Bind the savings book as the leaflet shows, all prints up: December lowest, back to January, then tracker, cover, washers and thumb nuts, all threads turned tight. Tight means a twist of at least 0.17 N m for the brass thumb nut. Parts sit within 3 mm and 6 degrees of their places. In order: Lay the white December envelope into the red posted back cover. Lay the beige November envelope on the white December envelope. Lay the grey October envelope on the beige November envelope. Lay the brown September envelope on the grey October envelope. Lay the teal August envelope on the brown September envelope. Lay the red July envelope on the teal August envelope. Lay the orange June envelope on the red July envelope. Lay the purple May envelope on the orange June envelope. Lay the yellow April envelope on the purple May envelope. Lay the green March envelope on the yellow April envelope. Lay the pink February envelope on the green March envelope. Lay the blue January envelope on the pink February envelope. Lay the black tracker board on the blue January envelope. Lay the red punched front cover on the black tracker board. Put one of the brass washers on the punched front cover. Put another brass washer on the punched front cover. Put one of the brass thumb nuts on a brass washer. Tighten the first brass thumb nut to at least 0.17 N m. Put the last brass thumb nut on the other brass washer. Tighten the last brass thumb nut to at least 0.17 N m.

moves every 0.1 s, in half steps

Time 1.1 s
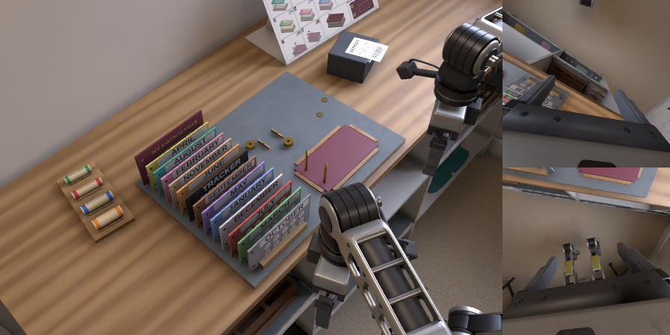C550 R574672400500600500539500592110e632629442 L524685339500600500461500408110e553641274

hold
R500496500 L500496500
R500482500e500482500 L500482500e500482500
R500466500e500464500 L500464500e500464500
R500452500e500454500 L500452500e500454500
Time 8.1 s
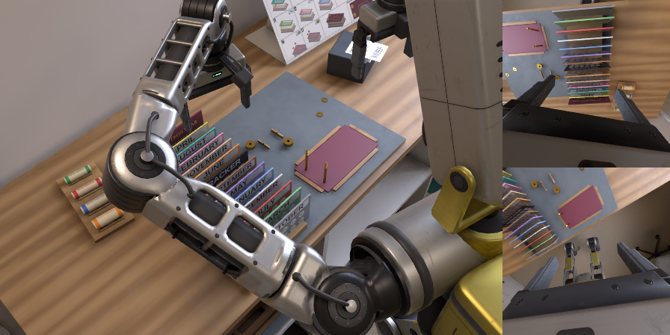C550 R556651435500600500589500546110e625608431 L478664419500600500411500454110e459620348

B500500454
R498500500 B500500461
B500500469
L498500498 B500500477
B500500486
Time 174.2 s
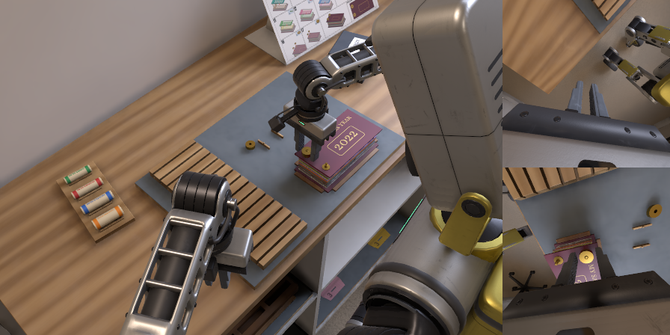C550 R522717439500600500424500565035e590656461 L478678340499600500598501478014e465630269

R500500500500390500500
R500500500502386500500
R500500500502386500500e498494500
R500500500500384500500
R500500500500384500500
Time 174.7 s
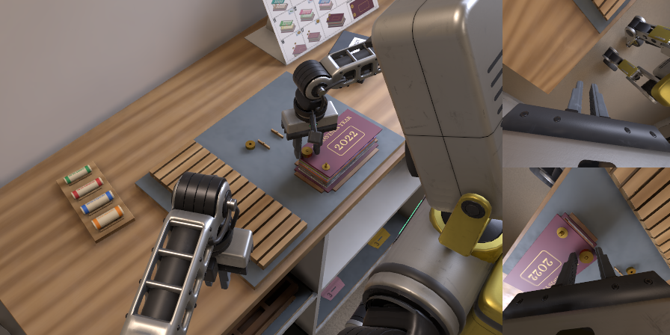C550 R522717439500600500407500464035e590656461 L478678340500600500598500478014e465630269

R500500500502386500500
R500500500502386500500
R500500500500386500500e498492500
R500500500500386500500
R500500500500386500500
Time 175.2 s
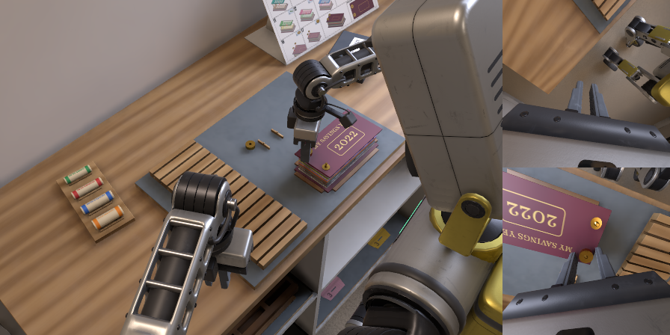C550 R522717439500600500486500401035e590655461 L478678340499600500598500478014e465630269

R500500500502386500500
R500500500502386500500
R500500500500384500500
R500500500500384500500e498494500
R500500502500386500500
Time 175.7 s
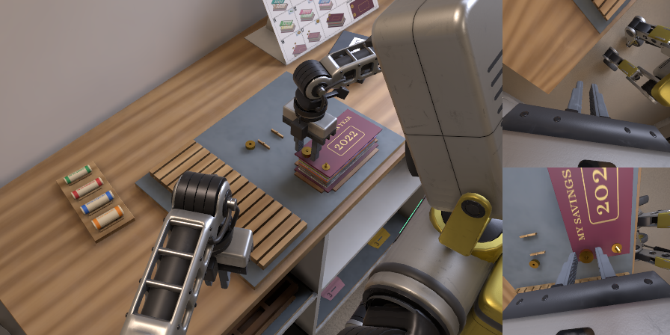C550 R522717439500600500574500433035e590655461 L478678340499600500598501478014e465630269

R500500500502386500500
R500500500502386500500
R500500500500386500500
R500500500500386500500e500496502
R500500500502394500500
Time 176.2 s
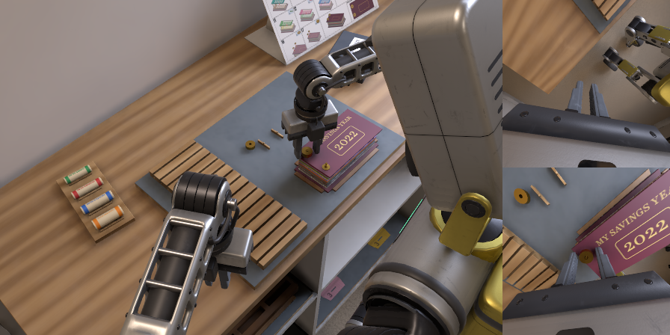C550 R522717439499600500591501541035e590655461 L478678340499600500598501478014e465630269

R500500500502432500500
hold
R500500500
R500500500500500500500
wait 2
R500500500500500500466
hold
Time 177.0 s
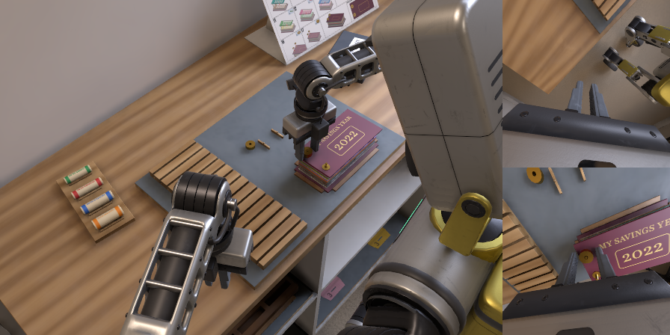C550 R522717439499600501581500559023e590654461 L478678340499600500598500478014e465630269

hold
hold
R500500500500508500500
R500500500500546500500
R500500500498588500500
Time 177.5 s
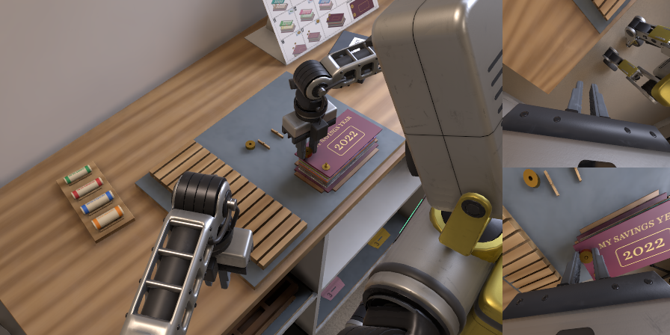C550 R522717439499600501588500547023e590655461 L478678340499600500598500478014e465630269

R500500500498608500500e500498502
R500500500498610500500
R500500500498610500500
R500500500498610500500
R500500500498612502500
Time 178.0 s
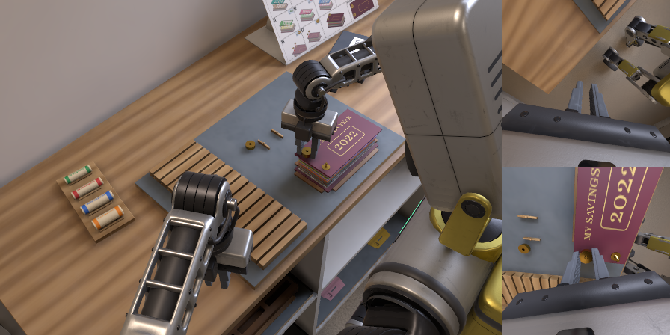C550 R522717439500600501586500449023e590655461 L478678340499600500598500478014e465630269

R500500500498612502500e500498500
R500500500498610502500
R500500500498610500500
R500500500498612500500
R500500500498612500500e500500500
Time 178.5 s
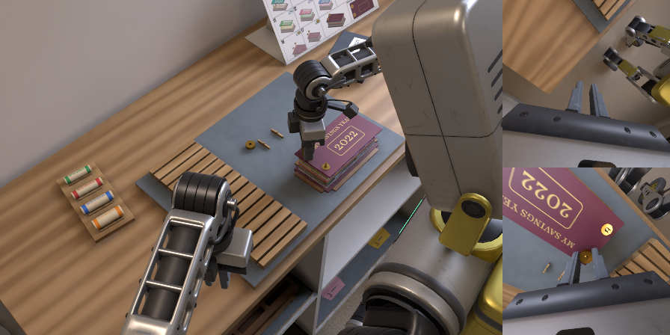C550 R522717439500600500500500400023e590656461 L478678340499600500598500478014e465630269

R500500500498610500500
R500500500498610500500
R500500500498612500500
R500500500498612502500e500496500
R500500498498612502500
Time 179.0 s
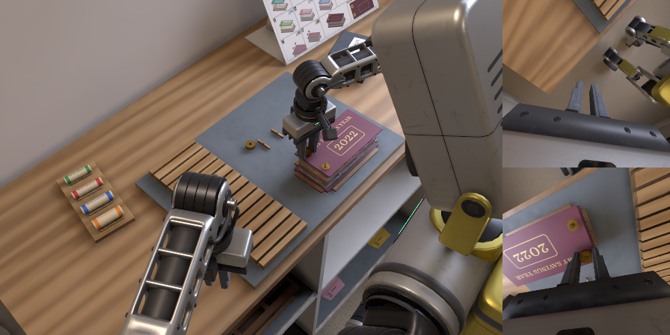C550 R522717439500600501414500448023e590655461 L478678340499600500598500478014e465630269

R500500500498614500500
R500500500498614500500
R500500500498606500500
R500500500500568500500
R502500500500526500500
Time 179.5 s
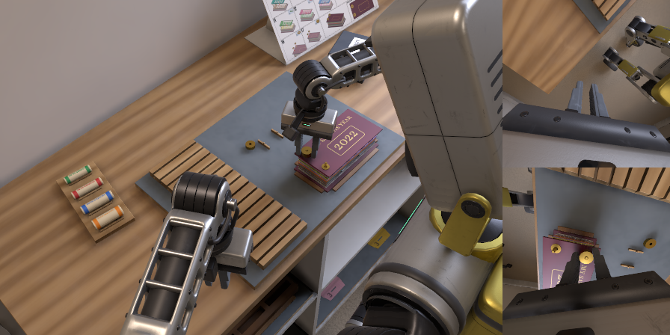C550 R521717439499600500406499535025e590656461 L478678340499600500598500478014e465630269

hold
hold
R502500500500530500500
R502500500500554500500e498492500
R502500500500540500500
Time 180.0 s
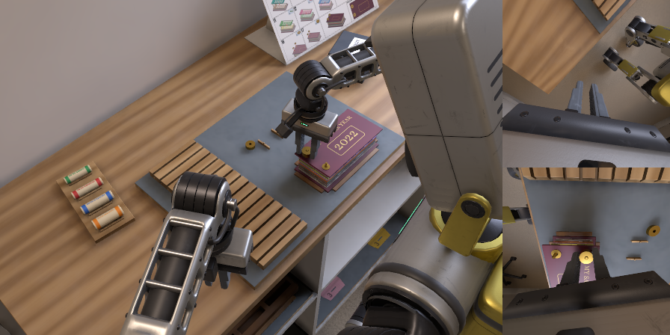C550 R522717439499600501416499555023e590656461 L478678340500600500598500478014e465630269

hold
R500500500
hold
R500500500500502500514
hold
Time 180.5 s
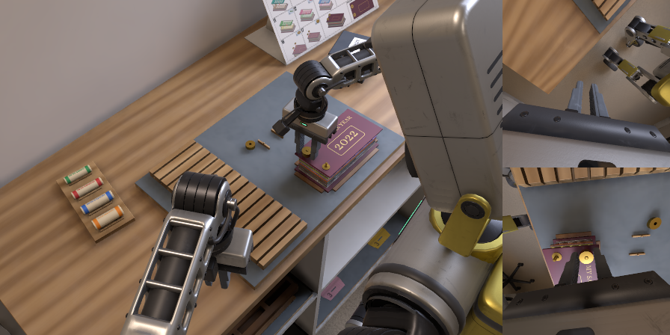C550 R522717439499600501419499559037e590655461 L478678340499600500598501478014e466630269

hold
hold
R500496500
R498480500500488500500
R494464503500468498500
R480458512500436498500
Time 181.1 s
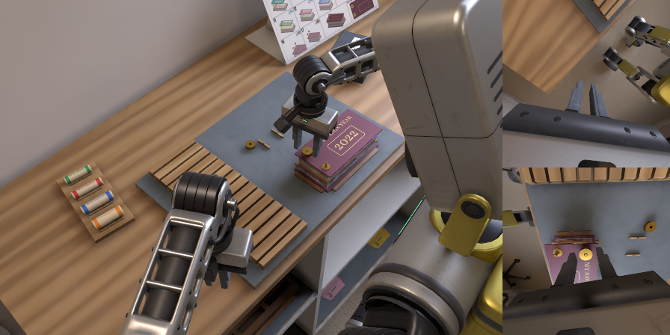C550 R521714439499600501416499554037e590654461 L478678340499600500598500478014e466630270

R466462523500408500500
R453476529500396500500
R445490533500394500500
R443498535500394500500
R444500537500392500500
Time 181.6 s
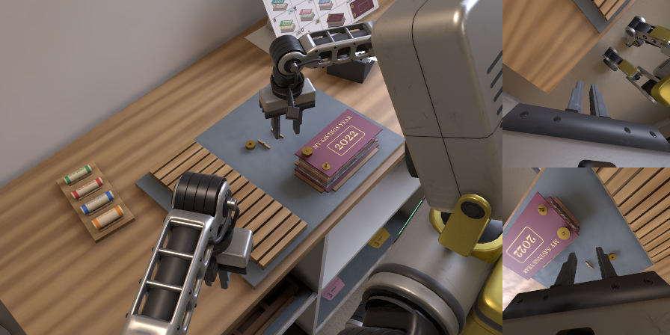C550 R509707447500600500408500461037e580653459 L478678340499600500598501478014e466630269

R443500535502392500500
R443498535502392502500
R443498535500392502500
R445504535500394502500e447496477
R453524529500396502500
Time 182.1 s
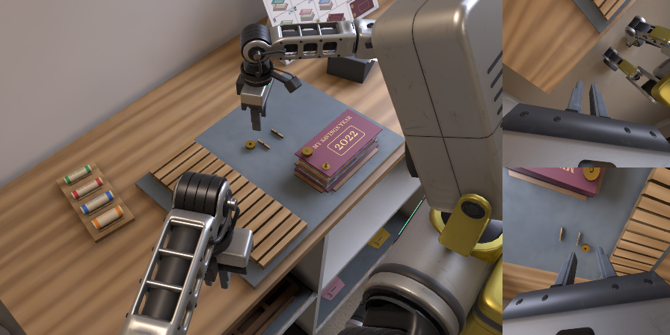C550 R494707457501600499483499401037e565653454 L478678340499600500598501478014e466630270

R464544523502404502500
R482566514502420502500
R493576505500438502500
R498568502500456500500
R500550500502468500500
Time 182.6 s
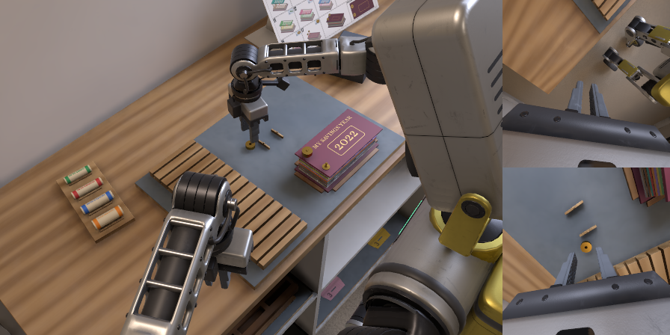C550 R489722460500600499546499411037e560660451 L478678340499600500598501478014e465630269

R500526500502482502500
hold
hold
hold
R500510500
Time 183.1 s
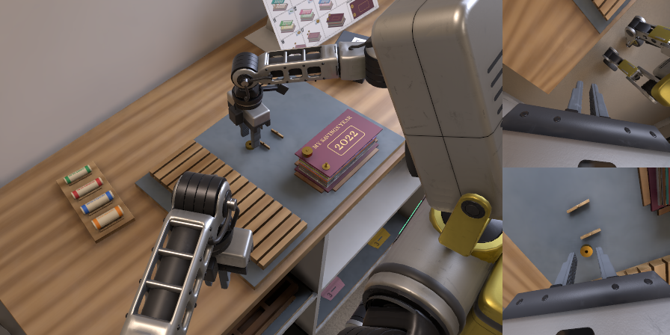C550 R489727460500600500556501417037e560662451 L478678340499600500598500478014e466630269

R498520500498500498500
R498526498
R500524498
R502516500
hold
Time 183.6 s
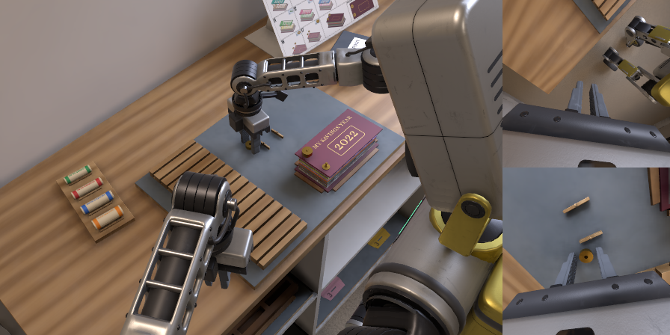C550 R488732460500600499556499417037e559665450 L478678340499600500598500478014e466630269

hold
hold
R500500500500502500464
hold
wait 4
R500480500500490500500
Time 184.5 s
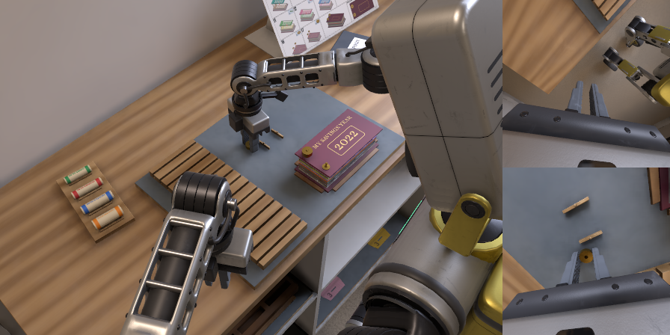C550 R488732460500600499555499417024e559665450 L478678340499600500598500478014e465630269

R500456502500478500500
R500422502500462502500
R504400497500446502500
R518402486500426500500
R538424473502408498500
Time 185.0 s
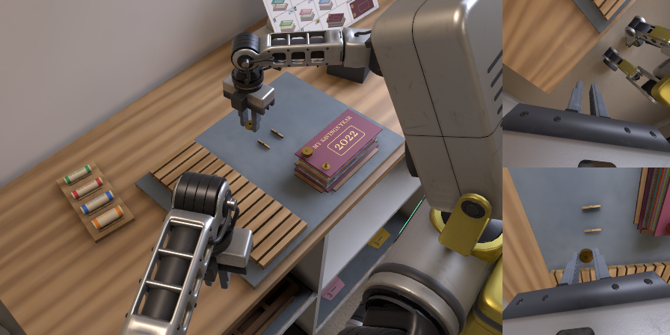C550 R490712459500600500585500447024e562655453 L478678340500600500598500478014e465630269

R554454461500398500500
R565476455500396500500
R568486453500396498500
R568488451500394498500
R568488451500394498500e554492514
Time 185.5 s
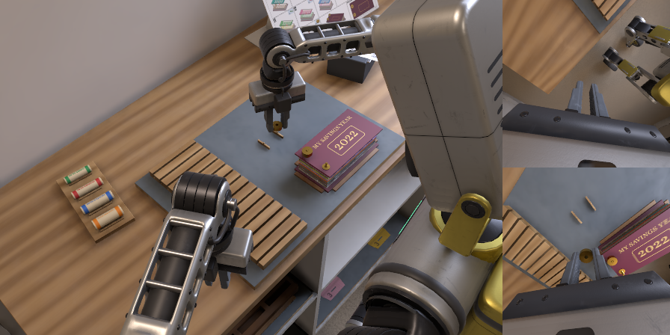C550 R505704448500600501595500531024e578652459 L478678340500600500598500478014e465630269

R568488451500394498500e553492512
R568488451500394498500e549496509
R568488451500394498500e548496507
R568488453500396498500
R565492455500400498500
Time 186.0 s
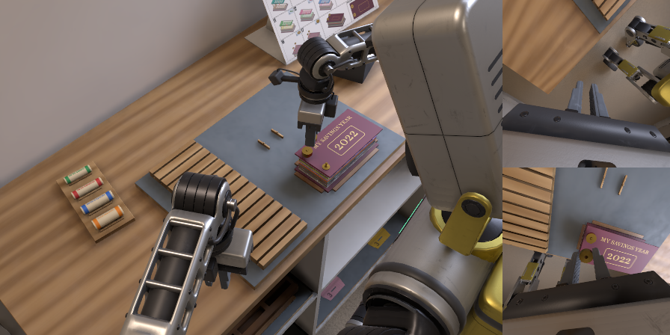C550 R523701435500600501526499597024e592650461 L478678340500600500598500478014e465630269

R545508467498424498500
R523524483498452498500
R507520495500476500500
R502508498
hold
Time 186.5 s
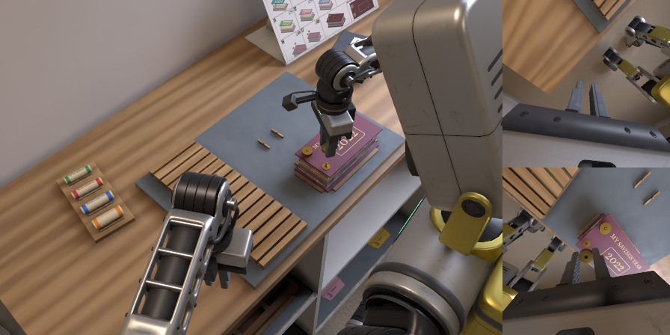C550 R531703429500600500475500597024e596652461 L478678340499600500598500478014e465630269

hold
R502514500
R502528500
R502540502
R502544502
